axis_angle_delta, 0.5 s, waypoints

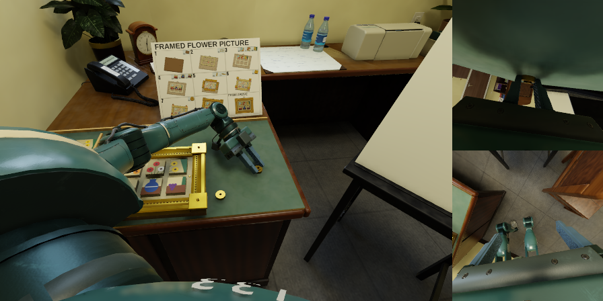R 373 -185 1047, 0 0 -100, 0 -100 0, 110. L 521 252 774, -4 -81 -58, 100 -5 0, 25. Base. Head 37 43. Camera 95 50 1273, 58 44 -68, 61 -80 0

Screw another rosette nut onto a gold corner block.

left position: 0.1 -0.3 2.3; rotation: 1.00 -0.04 0.00 9.4; gripper: 0.1
base: 0.0 0.0 0.0
head: -0.1 0.0
